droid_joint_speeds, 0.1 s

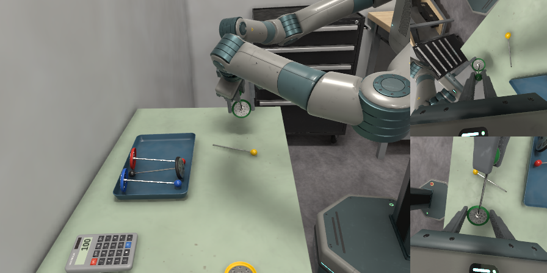R joints 66 -3 -63 71 -114 100 -29, 615 136 99, -11 16 -98, 99 9 -9, 67. L joints 63 56 -59 96 -67 73 -170, 612 233 195, 1 -71 -70, 38 65 -65, 20. Torso joints 775. Camera 508 1147 609, 20 -83 -52, -98 -19 -7

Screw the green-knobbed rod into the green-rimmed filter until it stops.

[0.00, 0.00, 0.00, 0.00, 0.00, 0.00, 0.00, 0.56, 0.00, 0.02, -0.01, 0.05, -0.04, -0.03, 0.00, 0.74, 0.000]
